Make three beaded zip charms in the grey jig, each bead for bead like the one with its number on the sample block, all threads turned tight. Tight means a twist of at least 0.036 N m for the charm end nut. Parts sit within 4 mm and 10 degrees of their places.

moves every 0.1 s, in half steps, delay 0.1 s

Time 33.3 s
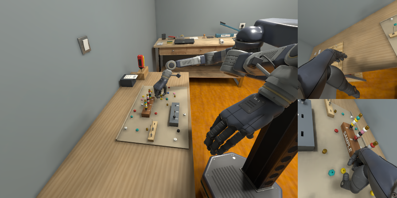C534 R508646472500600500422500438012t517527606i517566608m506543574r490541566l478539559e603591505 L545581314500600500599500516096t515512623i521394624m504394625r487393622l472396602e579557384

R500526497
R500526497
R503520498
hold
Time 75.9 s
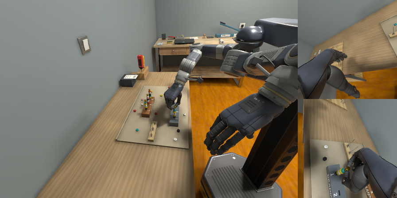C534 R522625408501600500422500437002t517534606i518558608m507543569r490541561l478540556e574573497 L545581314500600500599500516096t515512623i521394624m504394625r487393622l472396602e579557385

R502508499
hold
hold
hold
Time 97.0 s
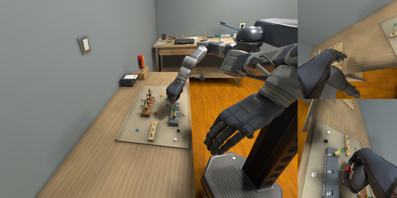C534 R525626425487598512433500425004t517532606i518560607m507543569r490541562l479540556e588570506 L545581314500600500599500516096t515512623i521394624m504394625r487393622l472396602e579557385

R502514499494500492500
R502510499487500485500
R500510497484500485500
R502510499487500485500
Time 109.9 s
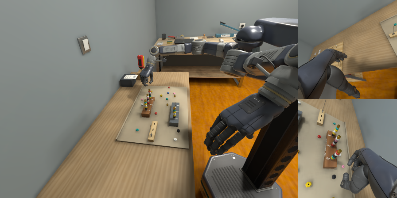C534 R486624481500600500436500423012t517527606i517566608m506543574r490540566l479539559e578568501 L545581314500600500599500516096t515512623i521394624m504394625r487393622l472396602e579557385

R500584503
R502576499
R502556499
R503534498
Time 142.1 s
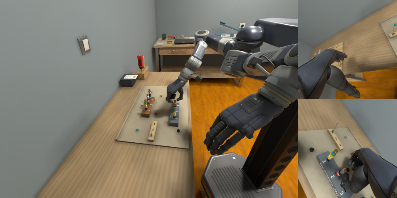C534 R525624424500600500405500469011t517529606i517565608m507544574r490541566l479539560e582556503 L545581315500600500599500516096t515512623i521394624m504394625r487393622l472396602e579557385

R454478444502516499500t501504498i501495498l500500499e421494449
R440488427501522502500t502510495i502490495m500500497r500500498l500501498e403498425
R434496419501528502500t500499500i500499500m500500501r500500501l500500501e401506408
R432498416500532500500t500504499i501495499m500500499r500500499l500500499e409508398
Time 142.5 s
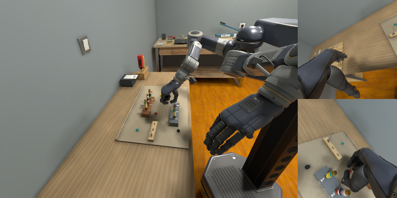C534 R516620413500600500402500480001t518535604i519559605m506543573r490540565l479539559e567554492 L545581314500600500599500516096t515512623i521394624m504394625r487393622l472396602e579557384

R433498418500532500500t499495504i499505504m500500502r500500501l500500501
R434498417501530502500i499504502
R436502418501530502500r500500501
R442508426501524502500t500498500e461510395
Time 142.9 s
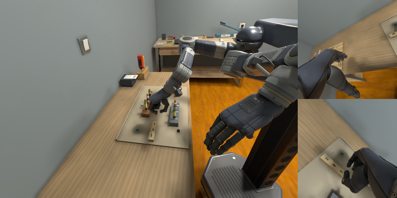C534 R499620392501600501400501507003t518534606i518560608m506543574r490540565l478539559e549557469 L545581314500600500599500516096t515512623i521394624m504394625r487393622l472396602e579557385

R450516438500518503500
R469520461500512503500
R487522482501506502500
R496514495
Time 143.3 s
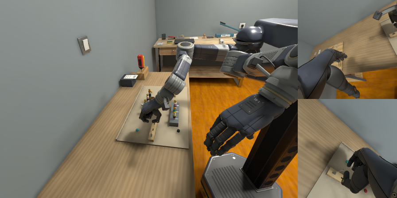C534 R490624381501600501402501520005t518533606i518561608m506543574r490540566l478540559e543560450 L545581314500600500599500516096t515512623i521394624m504394625r487393622l472396602e579557385

R500504500498500501500
hold
hold
R503512500
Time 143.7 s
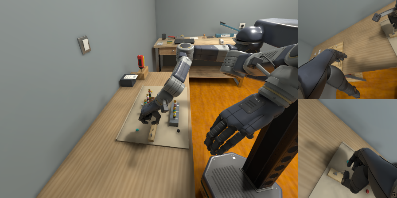C534 R489625381500600500402500520005t518533606i518561608m506543574r490540566l478540559e543561448 L545581314500600500599500516096t515512623i521394624m504394625r487393622l472396602e579557385

R501528502
R501540502
R503544500e499520491
R503540500
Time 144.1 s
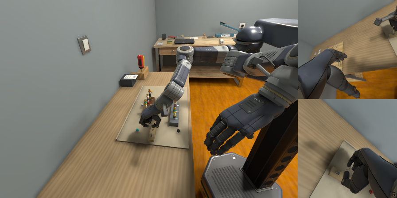C534 R489632381500600500402500520005t518533606i518561608m506543574r490540566l478540559e543565448 L545581314500600500599500516096t515512623i521394624m504394625r487393622l472396602e579557385

R503532500
R503522500
R503516500
hold
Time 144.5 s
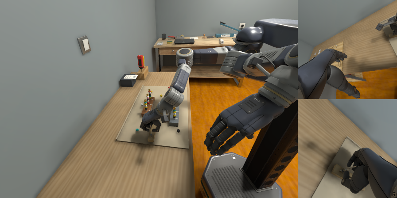C534 R489639381500600500402500520005t518533606i518561608m506543574r490540566l478540559e543568448 L545581314500600500599500516096t515512623i521394624m504394625r487393622l472396602e579557384

R502500499
Rt500504500i501496500
Rt500505500i501495500
hold
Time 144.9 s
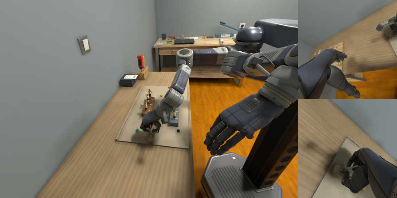C534 R489640381500600500402500520002t518534606i518560608m506543574r490540566l478540559e543569447 L545581314500600500599500516096t515512623i521394624m504394625r487393622l472396602e579557384

Ri500495500
Ri500495500
Rt500501500i500495500
Rt500502500
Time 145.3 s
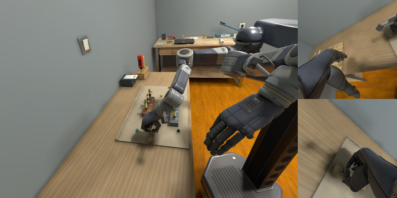C534 R489640381500600500402500520000t518537606i519554608m506543574r490540566l478540559e543569447 L545581314500600500599500516096t515512623i521394624m504394625r487393622l472396602e579557384

Rt500499500i500499499
Rt500500499i500499498m500500498r500500498l501500499
Rt500502499i500497499m500500497r500500497l501500498
hold
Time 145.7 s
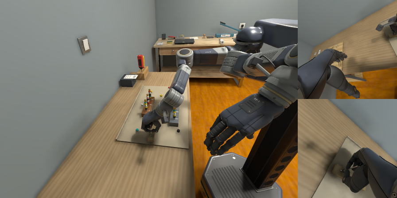C534 R489640381500600500402500520000t517537606i519553607m506543573r490540565l479540559e543569447 L545581314500600500599500516096t515512623i521394624m504394625r487393622l472396602e579557384

Rm500500498r500500498l500500498
hold
R503496500m500500499r500501499
R503480500r500501499
R504458502
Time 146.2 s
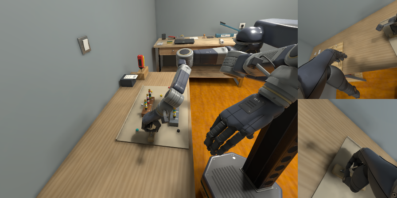C534 R489639381500600500402500520000t517537606i519552608m506543570r490541562l478540556e543569447 L545581314500600500599500516096t515512623i521394624m504394625r487393622l472396602e579557384

R511442515500502497500e501464519
R521434532500502493500 Le502494503
R533440553500502490500
R545456571501504487500
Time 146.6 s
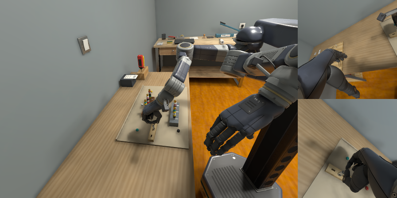C534 R492626386503600500402503521000t517538606i519552608m506543570r490541562l478540556e544561452 L545581314500600500599500516096t515512623i521394624m504394625r487393622l472396602e579557385

R549468581501506484500
R548476584501506484500
R550480582501506482500e536484573
R550482582500506480500e539480568
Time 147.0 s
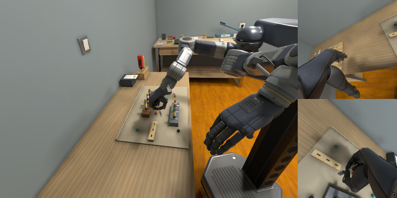C534 R503620404514599500404514525000t517538606i519552608m506543570r490541562l478540556e549557469 L545581314500600500599500516096t515512623i521394624m504394625r487393622l472396602e579556385

R550482582499506481500
R551482584500504483500
R551488584501504482500
R550496582500506483500e555498559
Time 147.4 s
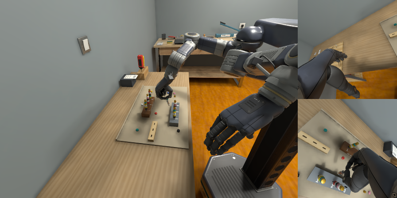C534 R513617421526596499408525528000t517538606i519552608m506543570r490541562l478540556e559554484 L545581314500600500599500516096t515512623i521394624m504394625r487393622l472396602e579556385

R547518575498506484500e552508551
R540540565499504486500e544520540
R527558544499504488500e528526524
R516562523501502492500
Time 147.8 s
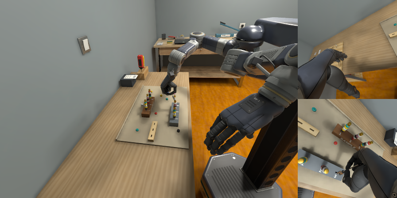C534 R524622439539592497413538532000t517538606i519552608m506543570r490541562l478540556e571556496 L545581315500600500599500516096t515512623i521394624m504394625r487393622l472396602e579556385

R509548509501500494500
R504530502
R503514500500502500500
R502502499
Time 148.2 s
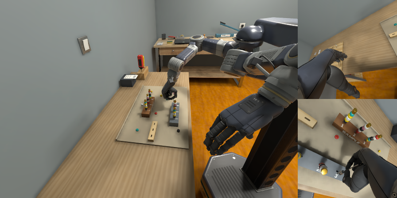C534 R525632441542591496415541533000t517538606i519552608m506543570r490541562l478540556e573561498 L545581314500600500599500516096t515512623i521394624m504394625r487393622l472396602e579556385

hold
hold
hold
hold
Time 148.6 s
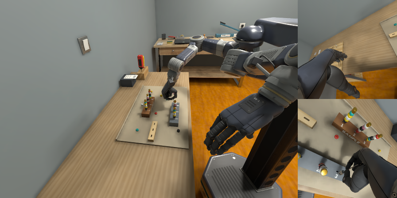C534 R525632441542591496415541533000t517538606i519552608m506543570r490541562l478540556e573562498 L545581314500600500599500516096t515512623i521394624m504394625r487393622l472396602e579556385

R502500499500498500500
R502500499498496501500
R502500499497494502500
R502500499496494501500
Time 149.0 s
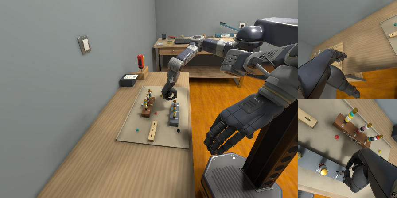C534 R525632441542591496414541532000t517538606i519552608m506543570r490541562l478540556e573562498 L545581314500600500599500516096t515512623i521394624m504394625r487393622l472396602e579556385

R502500499497496500500
R502500499497496500500
R502500499496494501500
R502500499
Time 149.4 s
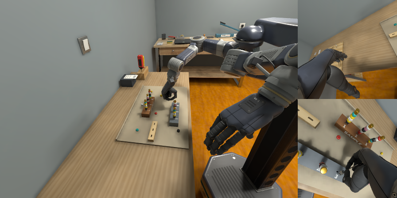C534 R525633441542591495413542526000t517538606i519552608m506543570r490541562l478540556e574563499 L545581314500600500599500516096t515512623i521394624m504394625r487393622l472396602e579556385

R502500499498496501500
R502500499497494500500
R502500499496494501500
R502500499496496501500
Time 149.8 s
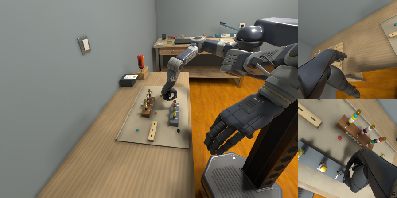C534 R525633441542590495412542522000t517538606i519552608m506543570r490541562l478540556e575564500 L545581314500600500599500516096t515512623i521394624m504394625r487393622l472396602e579556385

R502500499497496500500
R502500499498494501500
R502500499498494501500
R502502499497496500500
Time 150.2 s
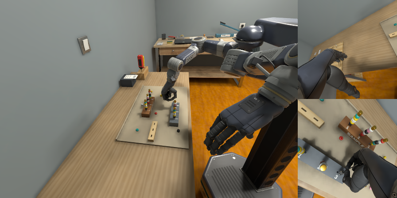C534 R524633441542591494411542517000t517538606i519552608m506543570r490541562l478540556e577565500 L545581314500600500599500516096t515512623i521394624m504394625r487393622l472396602e579556385

R499502498
R497502500
R497502500
R497502500501500504500
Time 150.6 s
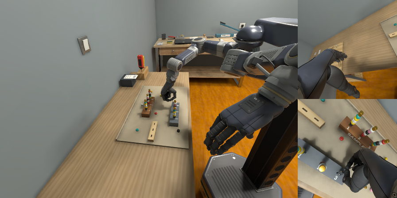C534 R524634441542590494411543516000t517538606i519552608m506543570r490541562l478540556e577566500 L545581315500600500599500516096t515512623i521394624m504394625r487393622l472396602e579556385

R504498499503500515500e510490507
R515492497506500528500
R519490496507500534500
R521492495507500534500
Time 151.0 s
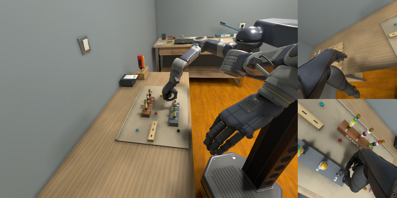C534 R524634441529596496406529517000t517538606i519552608m506543570r490541562l478540556e580565502 L545581315500600500599500516096t515512623i521394624m504394625r487393622l472396602e579557385

R518494494507500534500
R518496494507500534500
R518498494508500531500
R516498495507500527500e511514505
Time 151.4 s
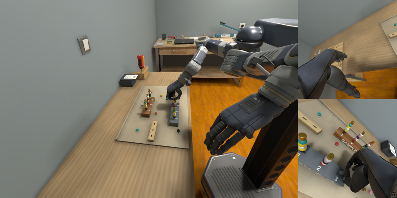C534 R527633441503600502402503517000t517538606i519552608m506543570r490541562l478540556e586566505 L545581314500600500599500516096t515512623i521394624m504394625r487393622l472396602e579557385

R510498497503500518500
hold
hold
hold
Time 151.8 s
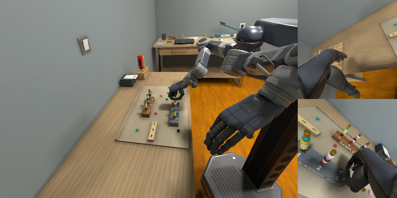C534 R528633441493600503402492518000t517538606i519552608m506543570r490541562l478540556e588569506 L545581314500600500599500516096t515512623i521394624m504394625r487393622l472396602e579556385

R502508499501500502500
R503516498501500504500
R503518498501500504500
R504516499501500504500t501501499i500499499
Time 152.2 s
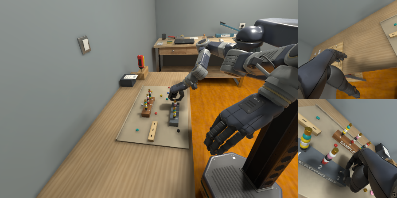C534 R528636440491600504402490517000t517538606i519552608m506543570r490541562l478540556e588571506 L545581314500600500599500516096t515512623i521394624m504394625r487393622l472396602e579557385

R504510499
Rt500499500i500501500
Rt500498500i500502500
Rt499496500i499504500
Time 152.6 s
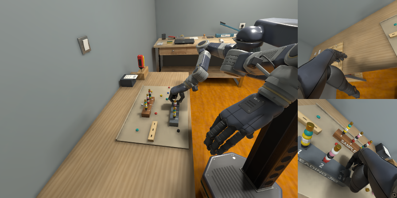C534 R529638440489599504402489517000t518537606i519553608m506543570r490541562l478540556e589573506 L545581315500600500599500516096t515512623i521394624m504394625r487393622l472396602e579556385

Rt499495500i499505500
Rt499490501i498513500m500500502r500500502l500500502
Rt500494500
Ri499507499m500500502r500500502
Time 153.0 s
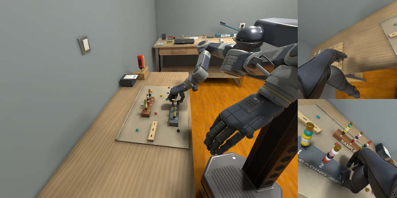C534 R529638440489599504402489517005t517531606i518559608m506543570r490541562l478540557e589573506 L545581314500600500599500516096t515512623i521394624m504394625r487393622l472396602e579556385

Rm500500503r500500502l500500501
Rl501500501
hold
Rr500499501
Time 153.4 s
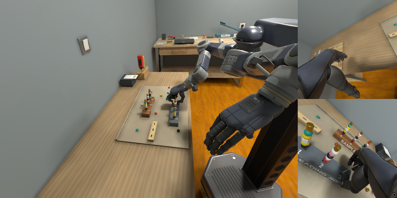C534 R529638440489599504402489517012t517528606i517566608m506543574r490541565l479539559e589573506 L545581314500600500599500516096t515512623i521394624m504394625r487393622l472396602e579556385

Rl500500501
hold
hold
hold
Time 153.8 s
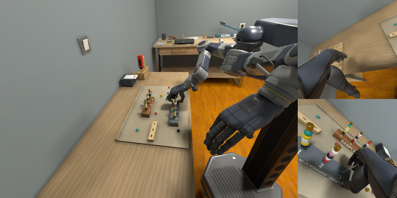C534 R529638440489599504402489517012t517528606i517566608m506543574r490540566l479539560e589573506 L545581314500600500599500516096t515512623i521394624m504394625r487393622l472396602e579556385

hold
hold
R502478499
R502454499e498468504
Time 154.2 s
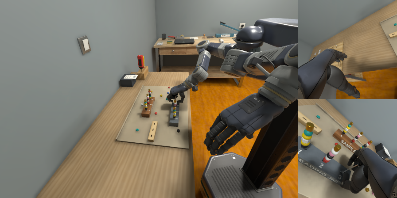C534 R529637440490599504402489517012t517528606i517566608m506543574r490540566l479539560e589573506 L545581314500600500599500516096t515512623i521394624m504394625r487393622l472396602e579556385

R503440498e498458504
R502440499e501460504
R492456516
R479478535499500498500
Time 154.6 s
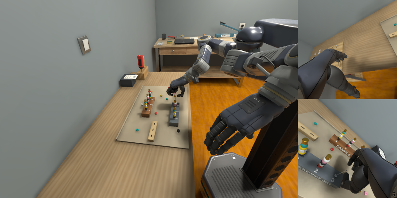C534 R528625441489599504402489517012t517528606i517566608m506543574r490540566l479539560e589565507 L545581314500600500599500516096t515512623i521394624m504394625r487393622l472396602e579557385

R464502559
R454520576498500497500e540490511
R450528584498502497500e530488508
R448528585499502496500e521498505
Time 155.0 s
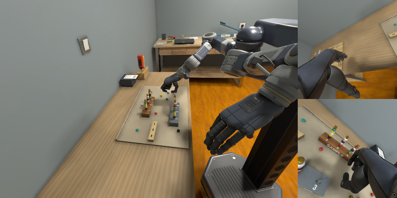C534 R519626455492600503402491518012t517528606i517566608m506543574r490540566l479539560e597562510 L545580315500600500599500516096t515512623i521394624m504394625r487393622l472396602e579557385

R450528584499502496500e508506501
R448526585498502497500
R448528585498500497500e490498497
R450528584498500497500e478498494
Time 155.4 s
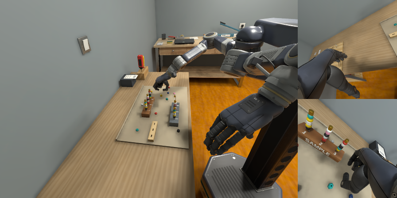C534 R507633474496600501402496519012t517528606i517566608m506543574r490540566l479539560e600562510 L545581314500600500599500516096t515512623i521394624m504394625r487393622l472396602e579556385

R450526584499502496500
R450526581499502496500
R454528573
R464526563500500500500e470526490
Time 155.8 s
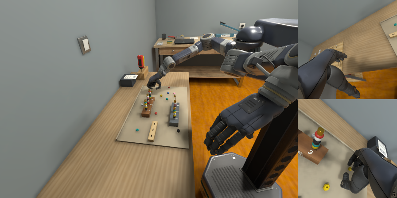C534 R495640493500600500402500520012t517528606i517566608m506543574r490540566l479539560e595563509 L545581314500600500599500516096t515512623i521394624m504394625r487393622l472396602e579557385

R478524541
R490520520
R497512507
hold
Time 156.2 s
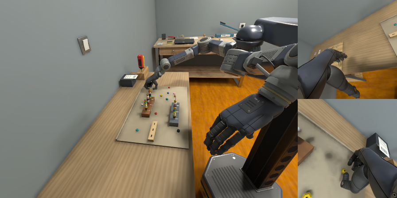C534 R491646501500600499402500520012t517528606i517566608m506543574r490540566l479539560e590568507 L545581315500600500599500516096t515512623i521394624m504394625r487393622l472396602e579556385

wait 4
R503496498
hold
hold
hold
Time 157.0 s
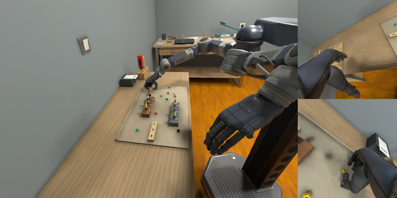C534 R491645501499600500402500520012t517528606i517566608m506543574r490540566l479539560e590568507 L545581314500600500599500516096t515512623i521394624m504394625r487393622l472396602e579556385

R502512499
R503526500
R503528498
R503520498
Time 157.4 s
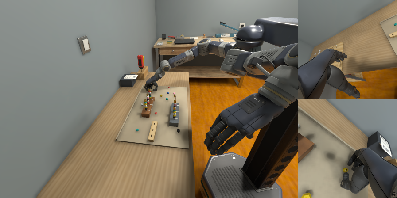C534 R491649501500600500402500520012t517528606i517566608m506543574r490540566l479539560e590570507 L545581314500600500599500516096t515512623i521394624m504394625r487393622l472396602e579556385

R502508499
hold
hold
Rt500504500i500496500
Rt500505500
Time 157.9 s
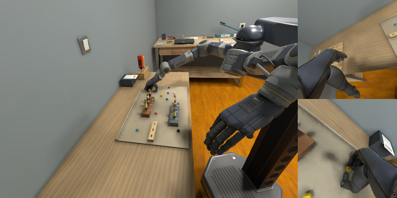C534 R491651501499600500402500520012t517528606i517566607m506543574r490540566l479539560e590572506 L545581314500600500599500516096t515512623i521394624m504394625r487393622l472396602e579556385

Ri500495500
Ri500495500
hold
Ri500498500
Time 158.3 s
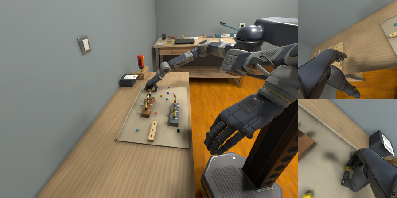C534 R491651501499600500402499520005t517532606i518561608m506543574r490540566l479539560e590572506 L545581314500600500599500516096t515512623i521394624m504394625r487393622l472396602e579556385

Rt500499499i500499499m500500499r500500499l500500499
Rm500500497r500500498l500500498
Rt500501499i500498499r500500497l500500497
Rm500500497
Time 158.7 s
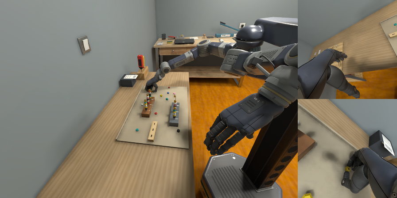C534 R491651501500600500402500520005t517531606i518560607m507543573r490540565l478539559e590572506 L545581314500600500599500516096t515512623i521394624m504394625r487393622l472396602e579556385

Rr500501498
Rl501500499
Rm500500499r500501499
R503496498
R505482494
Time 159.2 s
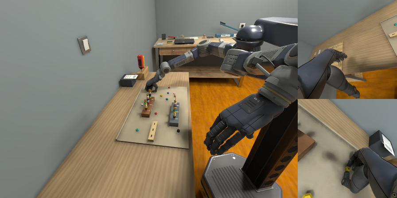C534 R491651501499600500402500520004t517532606i518559607m507543570r490541562l479540556e590572506 L545581314500600500599500516096t515512623i521394624m504394625r487393622l472396602e579556385

R511466485
R526458461e514464509
R540456439e520458510
R549458425e517466507
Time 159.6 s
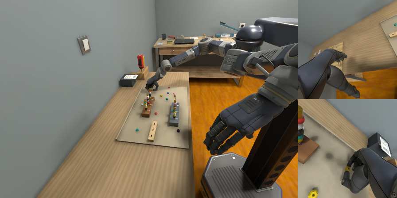C534 R493646497499600500402499520004t517532606i518560607m507543569r490541562l479540556e592568508 L545581315500600500599500516096t515512623i521394624m504394625r487393622l472396602e579556385

R551462421499502498500
R552464418
R552466418
R552464418e503480500
